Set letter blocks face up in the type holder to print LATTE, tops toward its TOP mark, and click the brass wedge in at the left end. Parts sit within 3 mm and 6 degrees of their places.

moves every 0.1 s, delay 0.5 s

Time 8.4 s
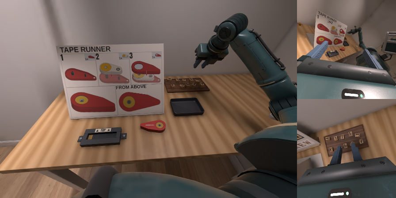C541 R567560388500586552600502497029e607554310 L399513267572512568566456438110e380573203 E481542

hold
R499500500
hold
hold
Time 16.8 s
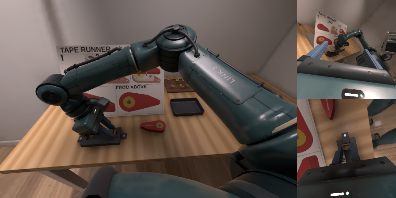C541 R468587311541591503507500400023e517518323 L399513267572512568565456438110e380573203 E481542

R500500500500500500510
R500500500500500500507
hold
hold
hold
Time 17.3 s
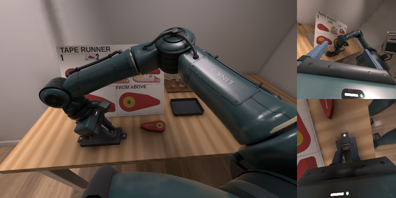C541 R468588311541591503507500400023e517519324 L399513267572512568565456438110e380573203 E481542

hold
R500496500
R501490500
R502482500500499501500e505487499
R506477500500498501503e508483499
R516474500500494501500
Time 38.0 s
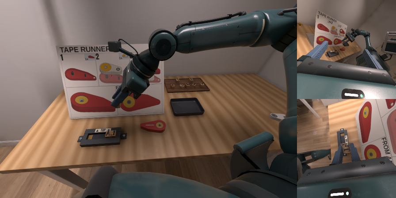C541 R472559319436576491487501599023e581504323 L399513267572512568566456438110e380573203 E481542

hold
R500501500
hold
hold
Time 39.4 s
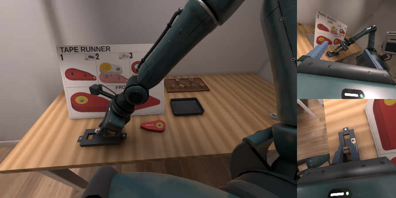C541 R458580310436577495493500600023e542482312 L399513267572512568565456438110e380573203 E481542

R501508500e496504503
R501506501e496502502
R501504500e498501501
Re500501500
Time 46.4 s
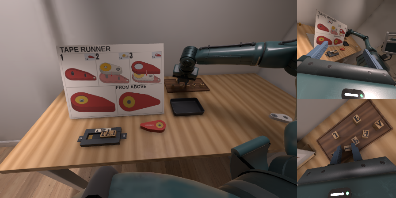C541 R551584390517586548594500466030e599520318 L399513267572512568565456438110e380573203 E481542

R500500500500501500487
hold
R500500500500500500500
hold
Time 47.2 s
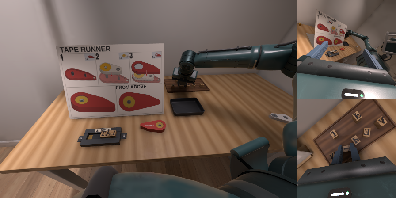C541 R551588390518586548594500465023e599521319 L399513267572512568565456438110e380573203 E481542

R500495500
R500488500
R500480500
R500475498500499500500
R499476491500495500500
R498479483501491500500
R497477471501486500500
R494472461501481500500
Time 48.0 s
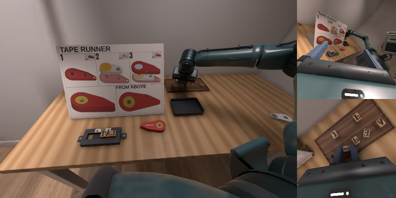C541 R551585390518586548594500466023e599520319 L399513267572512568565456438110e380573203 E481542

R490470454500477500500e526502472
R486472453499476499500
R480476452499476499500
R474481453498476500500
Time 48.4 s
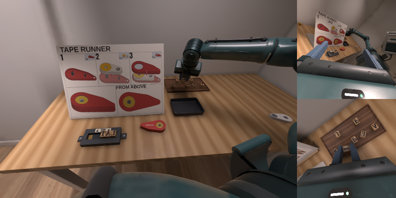C541 R551575386514585550596500472023e603519315 L399513267572512568565456438110e380573203 E481542

R467486457498476500500
R460489460498476499500
R454493465498478499500e485479513
R450497469498480500500e477475518
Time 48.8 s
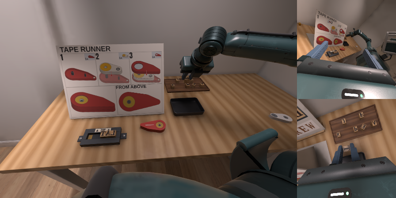C541 R547563368498585552600500504023e614520304 L399513267572512568565456438110e380573203 E481542

R447501473499480501500e471476521
R446506476500480501500e468480523
R447511477500481501500e465484524
R448516476500480501500e462488524
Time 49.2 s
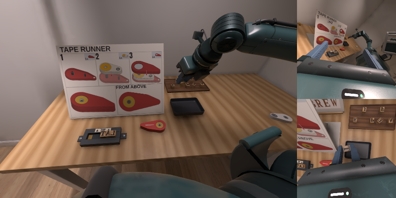C541 R533556349481586547592500538023e615518302 L399512267572512568565456438110e380573203 E481542

R450520475500479501500
R452523474499479501500
R453524474499478501500
R453524474499477500500e454503520
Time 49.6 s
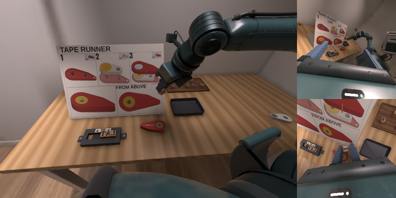C541 R511556337468586539577500564023e603508311 L399513267572512568566456438110e380573203 E481542

R452522475500476500500
R452520477500475501500
R451519479499475502500
R454517482499476502500e458517510
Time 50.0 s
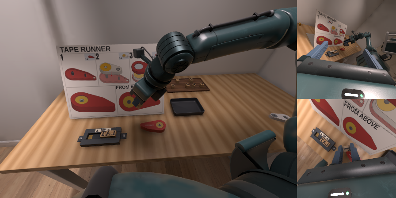C541 R489564327458586528555500584023e586505321 L399513267572512568566456438110e380573203 E481542

R464513487500481502500e467514506
R476509493500488502500e478510503
R488505497500494501500e489507502
R495502500
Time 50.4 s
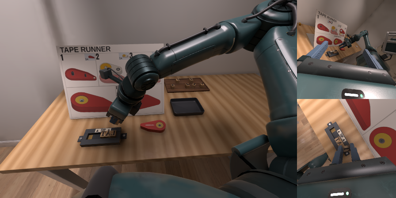C541 R469574316452587511522500598023e566508329 L399513267572512568566456438110e380573203 E481542

hold
hold
R500500500
hold
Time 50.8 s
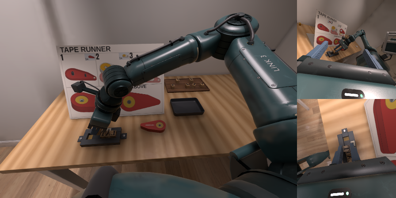C541 R454580310449586497494500600023e551513332 L399513267572512568566456438110e380573203 E481542

hold
R501502500
R502504501
R502508501500501500500
R502512501
R501512500
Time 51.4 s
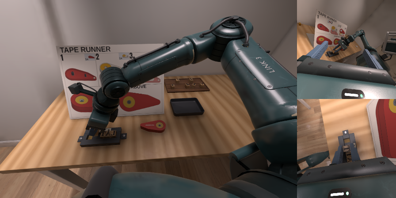C541 R452580310449586496493500600023e550514332 L399513267572512568565456438110e380573203 E481542

R501511500
R501508500
R501506500
hold
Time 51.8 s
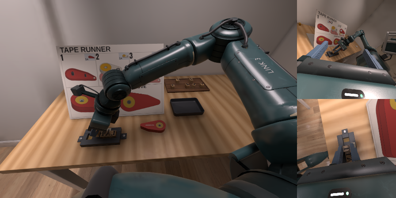C541 R453583310449586496493500600023e550515332 L399513267572512568565456438110e380573203 E481542

hold
R500501500
hold
hold
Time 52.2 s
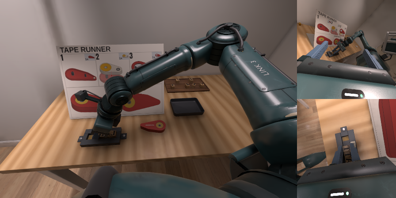C541 R453587310449586497493500600023e550518333 L399513267572512568565456438110e380573203 E481542

hold
R500500500500500500510
R500500500500500500507
hold
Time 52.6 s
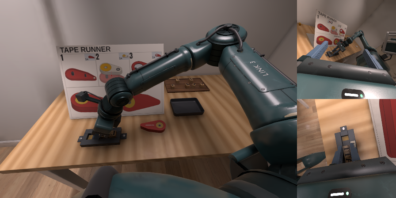C541 R454588310449586497493500600023e550518333 L399513267572512568565456438110e380573203 E481542

hold
hold
hold
R500495500
R500490500
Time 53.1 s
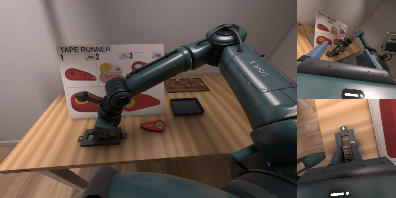C541 R454588310449586497493500600030e550518333 L399513267572512568565456438110e380573203 E481542

R501484499500500502500
R501481498500499504500e510491498
R502486496500498509500
R502493492499496514500
R504497488497494519500
R505496485496493523500
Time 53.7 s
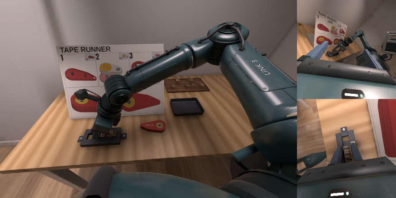C541 R454585310449586496493500600030e550517333 L399513267572512568565456438110e380573203 E481542

R506494484495491525500
R507492484495490524500e530523496
R508490483494488523500e518496495
R509485483493485523500e503471495
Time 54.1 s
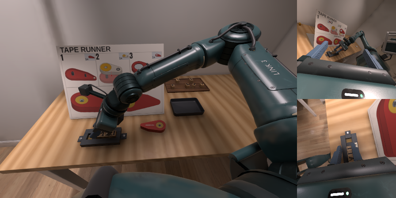C541 R454580308436577493489499599030e557517333 L399513267572512568565456438110e380573203 E481542

R511477486493483519500e492452494
R515471486493479514500e488454492
R520463487495475508500e493458489
R526457489498471502500e496458485
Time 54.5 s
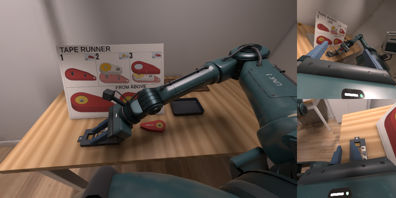C541 R457577301416549478475500597030e572529333 L399513267572512568566456438110e380573203 E481542

R529454493503471496500e501458481
R530457498508475491500e505464479
R530460503513479489500e511471480
R531463506516483489500e514478481
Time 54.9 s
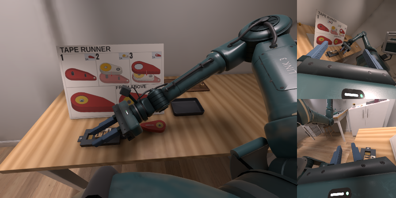C541 R463567295416524451450500586030e571514330 L399513267572512568565456438110e380573203 E481542

R532469509518487489500e519486483
R534474512520491489500e521488482
R537482517520497489500e526492481
R539489520520503489500e531499482
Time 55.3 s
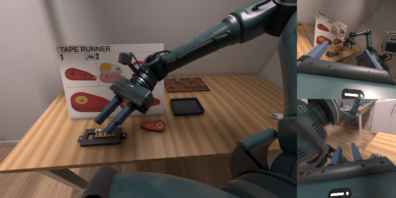C541 R475548293443534425421500561030e572497322 L399513267572512568565456438110e380573203 E481542

R540499525517509490500e537512487
R541509530514514492500e540522489
R537518536508519495500e541532492
R531524540503523499500e538541495
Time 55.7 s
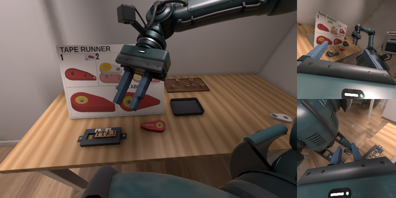C541 R490536297463562431412500548030e579489314 L399513267572512568565456438110e380573203 E481542

R520528542499527502500
R507529542497530504500e524534495
R494527538498533504500e514524497
R486526535499535502500e508516499
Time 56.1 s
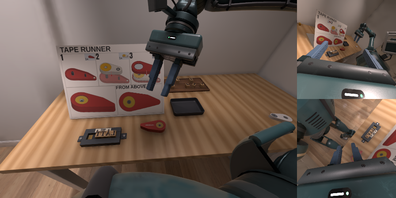C541 R508537309464581454421500562030e595493308 L399513267572512568565456438110e380573203 E481542

R481524531501536500500e501509503
R479522527501535498500e495502507
R482516520501529498500e491495508
R487510513501520498500e491493507
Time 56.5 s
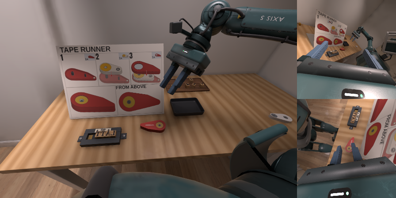C541 R515550327445578471453500588030e609509306 L399513267572512568565456438110e380573203 E481542

R492506507500511499500e493497506
R496503503500505500500e496502504
Re500503501
hold
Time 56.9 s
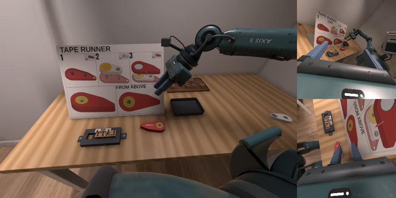C541 R507560340439579501503500600030e610514307 L399513267572512568565456438110e380573203 E481542

hold
hold
B501503495
B503509483
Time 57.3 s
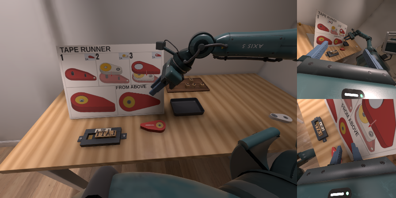C541 R505562343440580511518500598030e607513309 L399513267572512568565456438110e380573203 E481542

B506518467
B508525455
B509529448
B510530445
B510528448
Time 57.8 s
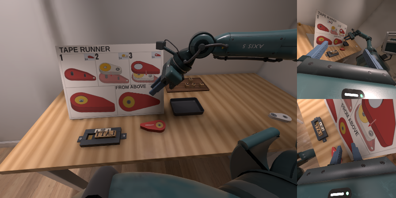C541 R505562343440579511517500598030e607513310 L399512267572512568566456438110e380573202 E481542

R500500500 B508524456
B506517468
B503509483
hold
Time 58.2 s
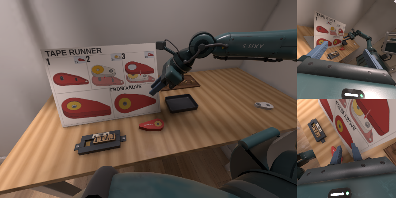C541 R505562343440579511517500598030e607513312 L399513267572512568565456438110e382573200 E481542

hold
hold
hold
hold
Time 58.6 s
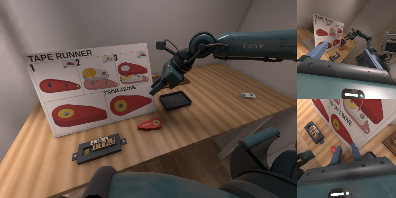C541 R505562343440579511517500598030e607513310 L399513267572512568565456438110e381573202 E481542

R503499501500501500503
R509499503500503501500
R522498509500507502500
R534499517501509502500
R539506528501507502500
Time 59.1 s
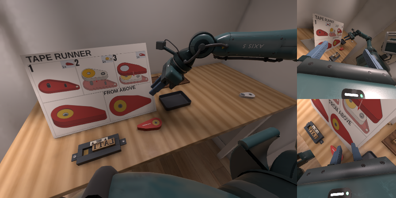C541 R505562343440579511517500598030e607513309 L399513267572512568565456438110e380573203 E481542

R538514539500504501500
R534519547500504501500
R530519551500505502500
R528517553501505502500
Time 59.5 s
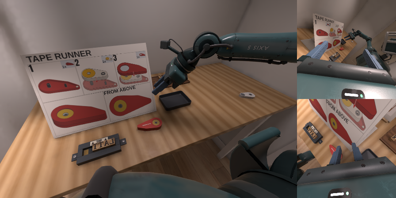C541 R509561344440579514522500597033e611516306 L399513267572512568565456438110e380573203 E481542

R526514554501504502500
R524513556501502502500
R521513557501499502500
R515514556501500502500
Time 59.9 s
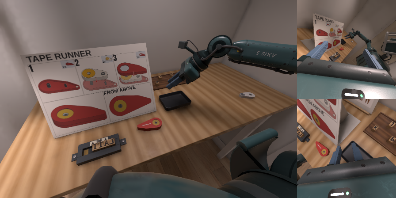C541 R526566360439577519530500595033e617524301 L399513267572512568565456438110e380573203 E481542

R510516552501502502500
R506514541501504501500
R503510528501504501500
R500504514
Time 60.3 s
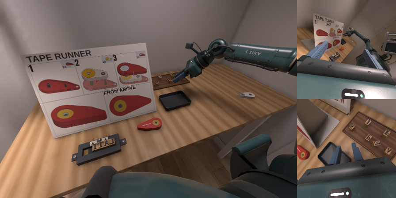C541 R538573383438575523535501594033e612525308 L399513267572512568566456438110e380573203 E481542

hold
hold
R500500500
hold
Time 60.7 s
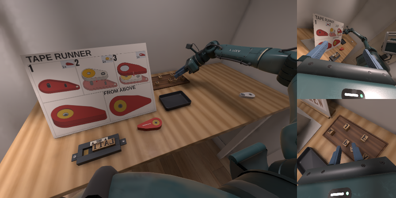C541 R543579404437574525537501593033e600528320 L399513267572512568566456438110e380573203 E481542

hold
hold
R501502500
R501505500500501500500
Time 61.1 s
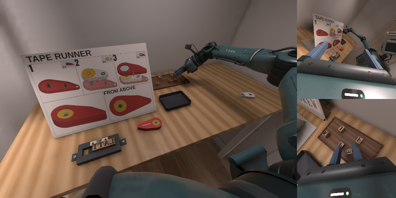C541 R543581408437573526539500592033e597529322 L399513267572512568565456438110e380573203 E481542

R501511501
R501515500
R500515500
R500512500
R500507500
hold
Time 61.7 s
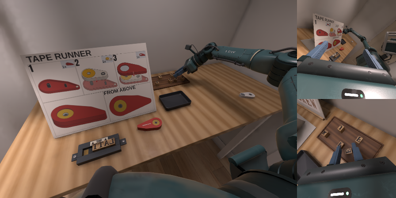C541 R544582408437573527539500592033e597530322 L399513267572512568565456438110e380573203 E481542

R500500500
R500500500500500500484
hold
hold
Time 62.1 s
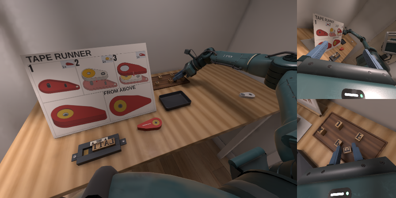C541 R544588408437573527540500592033e597532322 L399513267572512568565456438110e380573203 E481542

hold
hold
R500500500500500500492
hold
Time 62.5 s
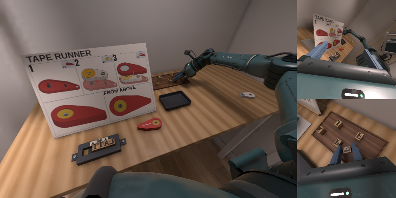C541 R544588408437573527540500592026e597533322 L399513267572512568565456438110e380573203 E481542

hold
R500495500
R500489500e500491499
R500480499
R499475497
R497481489500499499500
R494489478500498500500
R490492463501496501500
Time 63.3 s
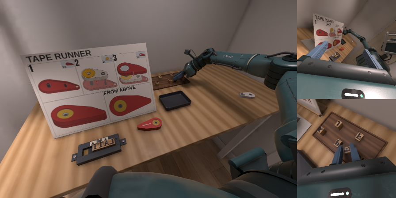C541 R544587408437573527540500592023e597532322 L399513267572512568565456438110e380573203 E481542

R486491451501495501500
R483490444500494500500
R482491441499493500500
R482491441499492500500
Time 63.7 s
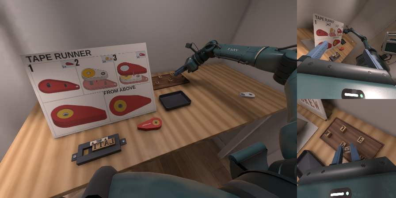C541 R543578405437573527539500592023e599527320 L399512267572512568565456438110e380573203 E481542

R481492441499492499500
R478492442499490497500e510501486
R475493444499488497500e504497493
R470494448499485498500e499494501
